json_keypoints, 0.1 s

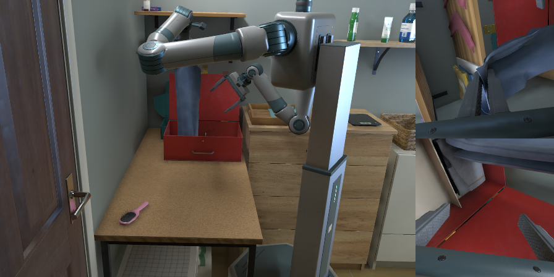R 508 -100 1081, 74 6 -67, 67 6 74, 128. L 619 43 1387, 49 -73 -48, -27 39 -88, 12. Base. Camera -532 1492 1548, 54 -77 -34, -81 -58 2
{"right": {"points": [419.6, -107.4, 1162.2, 458.5, -104.6, 1026.8, 557.6, -96.1, 1136.0]}, "left": {"points": [560.0, 130.5, 1444.2, 615.0, 49.4, 1373.1, 623.5, 37.0, 1400.7]}, "base": [0.0, 0.0, 0.000]}

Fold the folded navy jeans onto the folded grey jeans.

{"right": {"points": [419.6, -107.6, 1162.3, 458.4, -104.8, 1026.9, 557.5, -96.4, 1136.1]}, "left": {"points": [564.9, 122.1, 1433.9, 621.6, 38.9, 1367.6, 627.6, 30.1, 1387.7]}}
